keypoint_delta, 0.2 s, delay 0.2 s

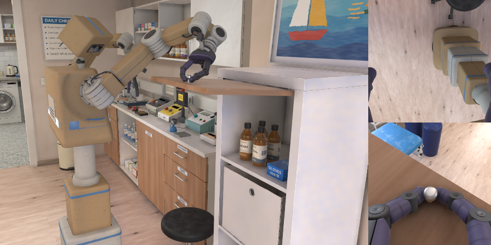R 17 112 1072, -41 56 -72, -89 -5 46, 7, tips 0 -11 146, 0 12 147. L -295 281 1885, 0 100 0, 48 0 -88, 126, tips 0 75 146, 0 -74 147. Camera 1578, 0 24 97, 100 0 0

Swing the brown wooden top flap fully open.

R504478512572497463441496524t500459499i500540499 L500500499501500501501500501
